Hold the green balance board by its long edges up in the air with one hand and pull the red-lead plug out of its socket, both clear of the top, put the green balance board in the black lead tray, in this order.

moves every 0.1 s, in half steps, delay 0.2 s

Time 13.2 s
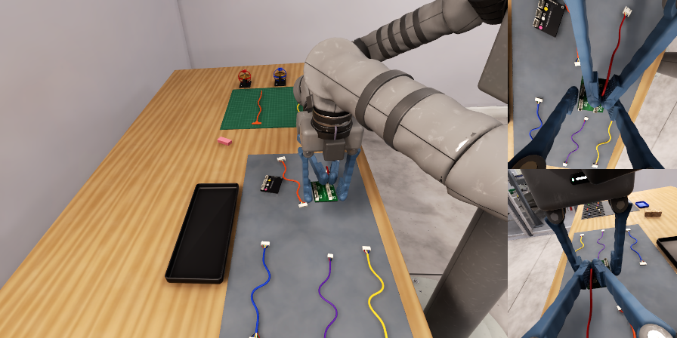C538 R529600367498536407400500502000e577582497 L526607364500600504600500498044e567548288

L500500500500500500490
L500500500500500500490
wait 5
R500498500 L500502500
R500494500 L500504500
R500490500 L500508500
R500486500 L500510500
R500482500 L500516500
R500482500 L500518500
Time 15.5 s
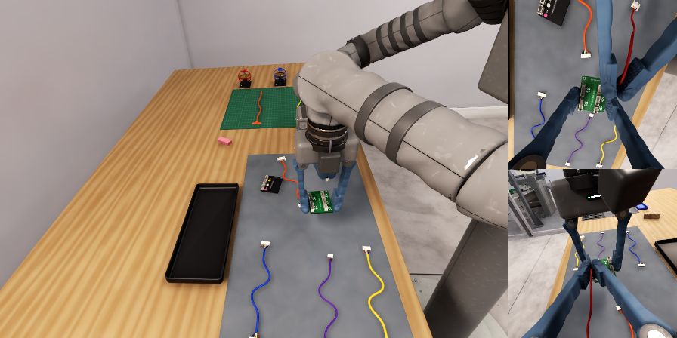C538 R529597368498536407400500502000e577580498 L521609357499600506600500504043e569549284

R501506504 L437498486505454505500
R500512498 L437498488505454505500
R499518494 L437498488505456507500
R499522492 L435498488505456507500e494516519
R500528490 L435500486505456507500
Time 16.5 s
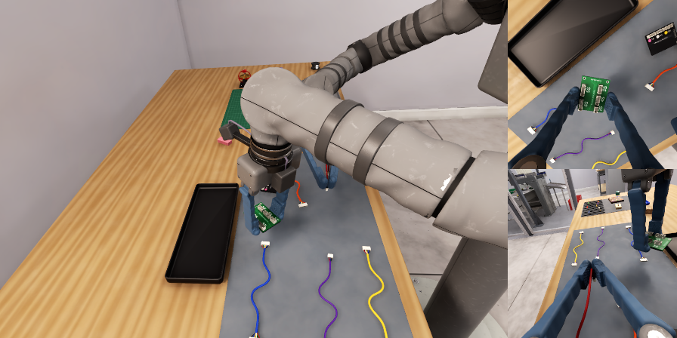C538 R529605367499536407400500502000e578585495 L493609350488599509574503567043e566552293

R500534488 L435498486505456507500e488488534
R500532488 L435498488505456505500
R500530490 L437502486505456507500
R500528490 L439510487505456507500
R500524490 L443524488505460507500e491494551
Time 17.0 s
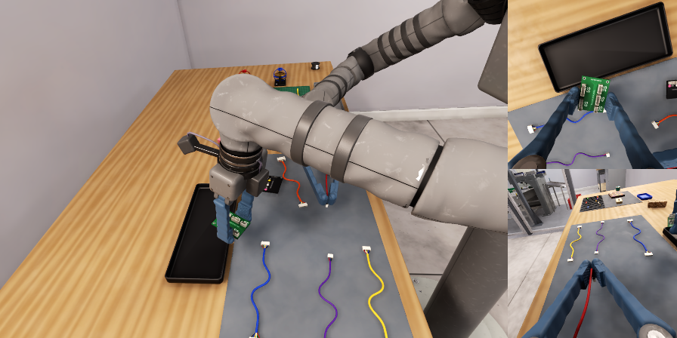C538 R529613363499536407400500502000e578589492 L478609347482598508547501588043e563550303

R500522490 L447538490503464505500
R499520494 L461552493501478504500
R499518494 L476558498
R501514494 L488554498500498502500
R501510496 L494542499
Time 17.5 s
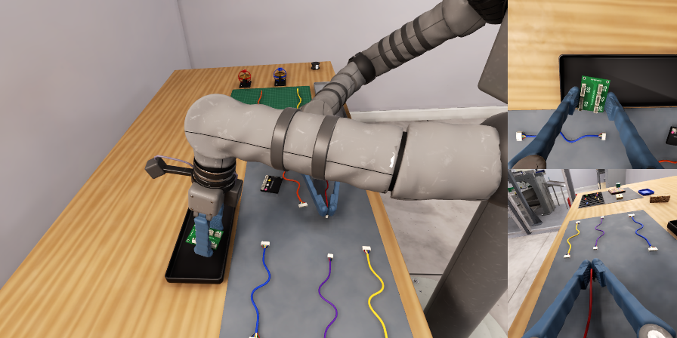C538 R528619361498536407400500502000e579591489 L467616345477597506522500597043e561551315

R500506498 L500526500
hold
L500502500
hold
hold
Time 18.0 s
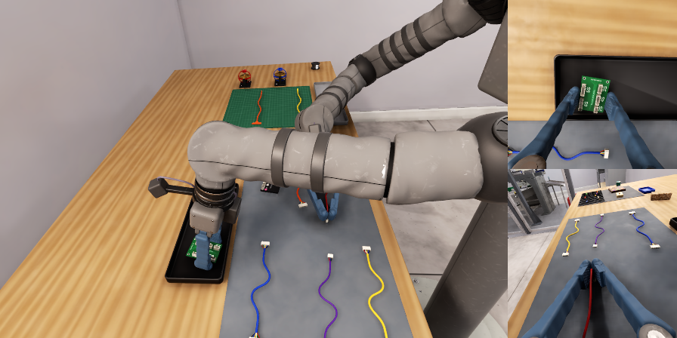C538 R529621360498536407400500502000e579592489 L466623345477597505522500598043e561553318

R500500500500500500514 L500498500500500500511
hold
hold
hold
hold
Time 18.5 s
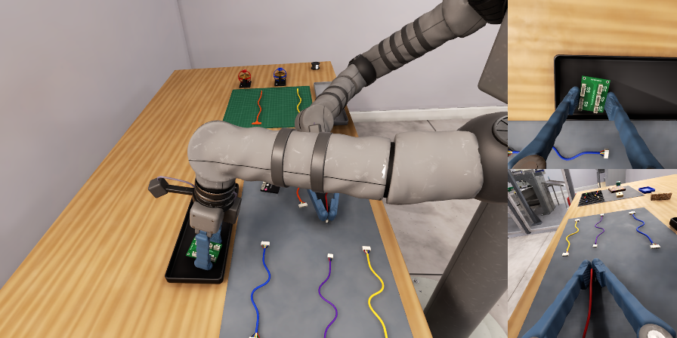C538 R528620361498536407400500502019e579592489 L466623345477597505522500598043e561553318

hold
R500498502500500500530 L500496500
R500480510 L502478498
R501456518500500500540 L509452498500500500536
R500424531500500500535 L523422496
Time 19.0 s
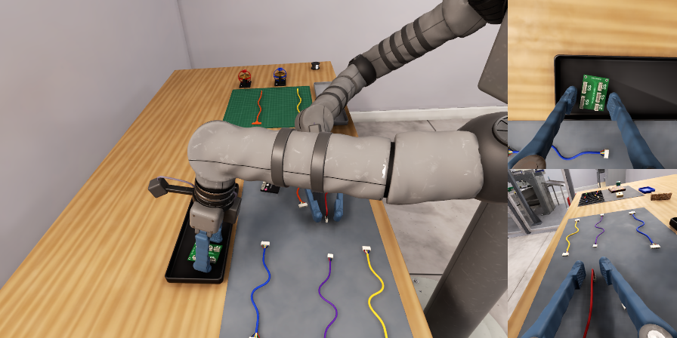C538 R529620361498536407400500502048e579591489 L466623345477597505522500598054e561553317

R501406539500498500540 L536402494500500500540
R500396543500498500525 L548398493
R501402539 L552404493
R502412535 L552420493
R501430529 L546436494
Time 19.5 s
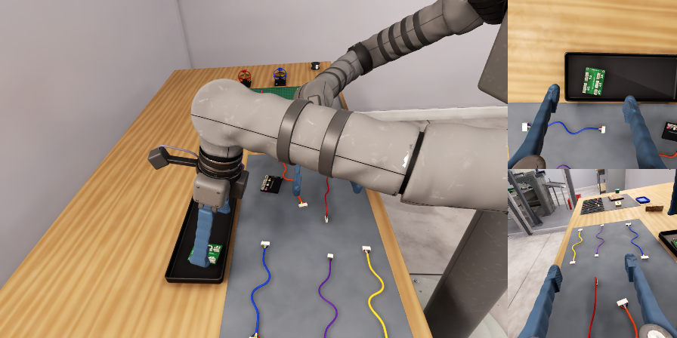C538 R529602368498536407400500502110e578581498 L473604344475597505522501598110e563545300

R501456518 L531460498
hold
hold
hold
hold
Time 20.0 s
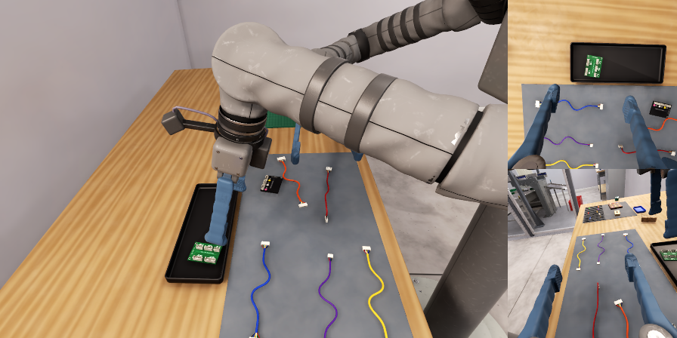C538 R529590373499536407400500501110e578576502 L480593343476597505522500598110e564541293

hold
hold
hold
hold
hold
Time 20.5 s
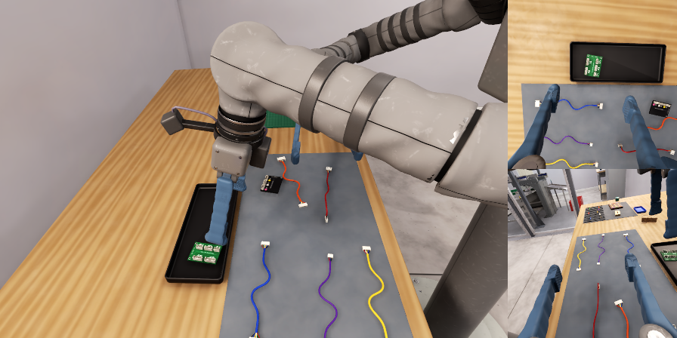C538 R529591373499536407400500501110e578576502 L480593343476597505522500598110e564541293

hold
hold
hold
hold
hold
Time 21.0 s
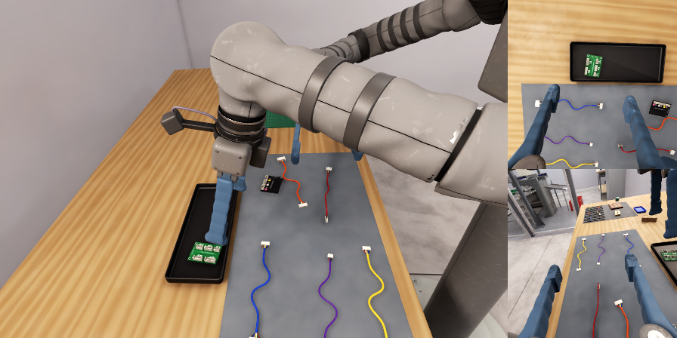C538 R529591373499536407400500501110e578576502 L480593343476597505522500598110e564541293

done
